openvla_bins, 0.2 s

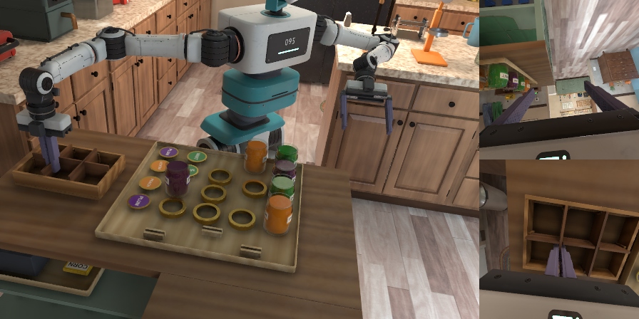R -529 20 1177, -8 84 54, 98 17 -12, 4. L 396 -101 1292, -12 87 -49, 99 12 -3, 128. Base. Camera 1636, 8 -84 -54

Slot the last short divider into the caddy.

128 128 128 128 128 128 36 128 128 128 128 128 128 255 128 128 128
